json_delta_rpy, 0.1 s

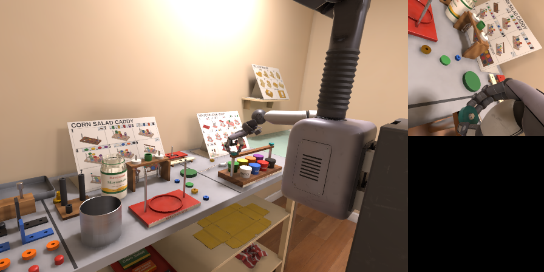R 509 -251 1002, 0 1 -100, 82 58 0, 21, tips 13 22 104, 19 55 104, 5 56 104, -9 34 50. Base. Camera -129 590 1317, 69 -69 -23, -69 -72 6

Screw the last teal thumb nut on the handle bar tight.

{"arm": {"position": {"x": -0.3, "y": -0.2, "z": 0.1}, "rotation": {"roll": 0.0, "pitch": 0.0, "yaw": -4.9}, "grip": 0.07, "ring": {"ring_x": 0.0, "ring_y": 0.6, "ring_z": -1.0}}}
